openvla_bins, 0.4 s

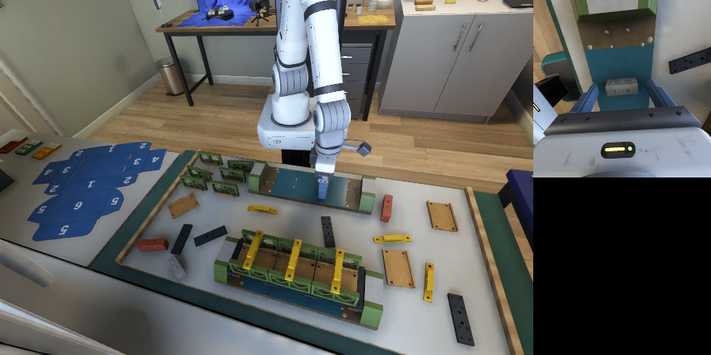R 170 13 726, 10 69 72, -29 71 -64, 89. Camera 599, -10 -69 -72

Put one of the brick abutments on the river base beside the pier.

151 116 94 131 130 132 206
